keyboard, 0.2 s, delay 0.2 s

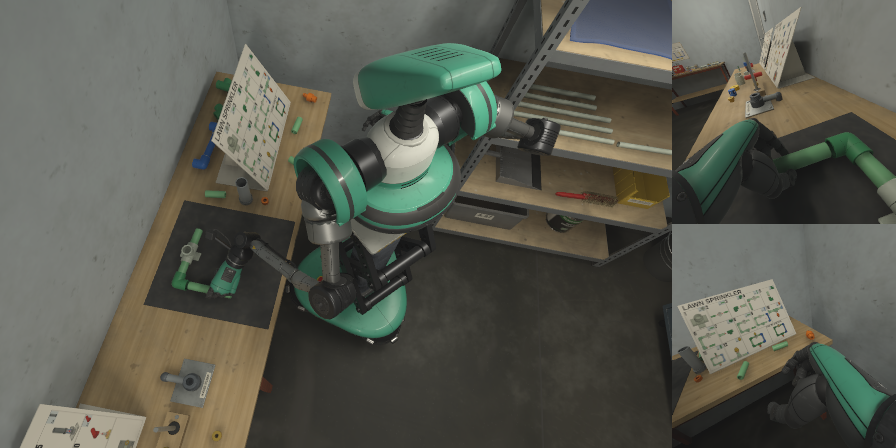R 197 1158 894, -65 64 -40, -58 -8 81, 30, tips 15 15 124, 15 78 126, 6 44 74, -10 40 66, -21 39 60. L -312 1280 360, -47 88 -7, 18 18 97, 11, tips 15 -29 124, 15 -63 125, 7 -45 62, -10 -43 56, -22 -42 51. Base. Camera 1305, 6 90 42, 100 -7 0

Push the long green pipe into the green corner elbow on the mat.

L> a3 w1 x11
